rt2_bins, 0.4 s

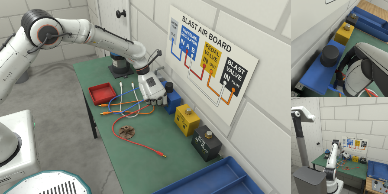R 775 48 38, 25 14 -96, 3 -99 -13, 0, tips 24 54 155, 26 78 157, 10 64 90, -14 61 80, -31 59 72. Base. Camera 354 -635 796, 33 66 -67, 90 -44 1

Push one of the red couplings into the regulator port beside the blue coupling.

0 130 127 127 150 128 128 255 128 128 128 128 128 128 128 128 128 128 128 128 128 128 128 128 128 128
